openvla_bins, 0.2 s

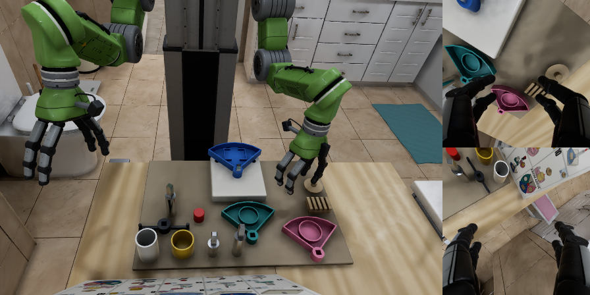R -299 25 593, -9 92 39, -39 33 -86, 126, tips 18 -74 147, 18 74 147, -18 74 147, -18 -74 147. L 198 85 774, -12 83 54, 82 -23 53, 71, tips 18 44 146, 18 -43 146, -18 -44 147, -18 44 147. Base. Camera 1497, 7 -73 -68

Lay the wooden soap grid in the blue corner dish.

128 128 128 128 128 128 255 128 128 128 128 128 128 128 128 128 128 128 128 144 136 125 119 154 139 145 128 128 128 128 128 128 128 128 128 128 128 128 128 128 128
